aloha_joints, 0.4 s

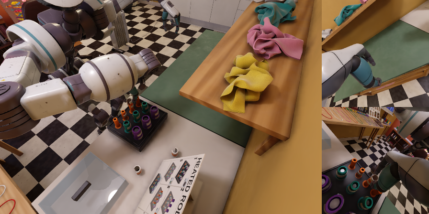R joints -41 143 76 113 129 -102 -124, 543 -120 136, -1 0 -100, -95 -32 1, 12, tips 22 34 153, 24 78 155, 9 55 80. L joints 134 104 -77 138 84 -76 35, 490 447 240, 0 0 -100, -100 0 0, 34, tips 21 -21 153, 21 -95 155, 9 -54 93. Torso joints 290. Base. Camera 960 -480 722, -33 53 -78, 87 50 -3
[2.345, 1.823, -1.339, 2.409, 1.466, -1.321, 0.609, 0.28, 0.021, -0.021, 0.153, 0.021, -0.095, 0.155, 0.009, -0.054, 0.093, -0.708, 2.494, 1.326, 1.966, 2.249, -1.785, -2.171, 0.10, 0.022, 0.034, 0.153, 0.024, 0.078, 0.155, 0.009, 0.055, 0.080, 0.290, 0.000, 0.000, 0.000]

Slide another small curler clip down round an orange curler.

[2.344, 1.824, -1.339, 2.409, 1.466, -1.320, 0.609, 0.28, 0.021, -0.020, 0.153, 0.021, -0.096, 0.155, 0.009, -0.055, 0.092, -0.756, 2.497, 1.305, 1.967, 2.193, -1.750, -2.179, 0.00, 0.023, 0.046, 0.150, 0.025, 0.066, 0.152, 0.009, 0.055, 0.080, 0.290, 0.000, 0.000, 0.000]
